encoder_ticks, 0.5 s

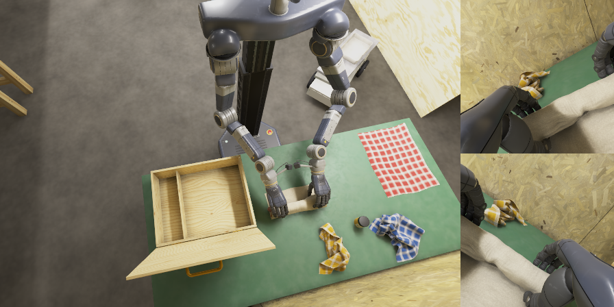R joints 5 18 -29 69 -17 -28 36, 621 -65 881, 39 13 -91, 92 4 40, 45, tips 15 17 125, 21 77 125, 4 77 125, -12 78 122, -28 79 109. L joints 37 37 -88 72 -20 -35 82, 618 91 881, 39 -16 -91, -92 -4 -39, 47, tips 14 -15 124, 21 -78 125, 4 -78 125, -12 -78 122, -28 -80 109. Torso joints 696. Base. Camera 774 -347 2060, -38 9 -92, 23 97 0
2108,2257,1718,2838,1858,1733,2458,45,15,17,125,21,77,125,4,77,125,-12,78,122,-28,79,109,2467,2472,1044,2863,1823,1650,2977,47,14,-15,124,21,-78,125,4,-78,125,-12,-78,122,-28,-80,109,696,0,0,2048

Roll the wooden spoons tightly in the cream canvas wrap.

2110,2262,1712,2846,1881,1700,2442,52,15,13,125,21,80,125,4,81,125,-12,82,122,-28,83,109,2468,2486,1035,2872,1872,1635,2954,55,15,-11,124,21,-82,125,4,-82,125,-12,-82,122,-28,-84,109,696,0,0,2048
